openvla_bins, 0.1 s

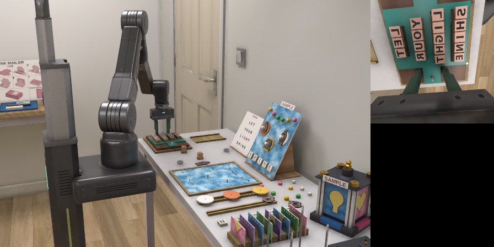R -112 44 2030, 1 96 28, -94 10 -33, 48. Base. Camera 653, -1 -96 -28

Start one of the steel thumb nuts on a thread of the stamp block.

129 123 125 128 127 128 110 128 128 128
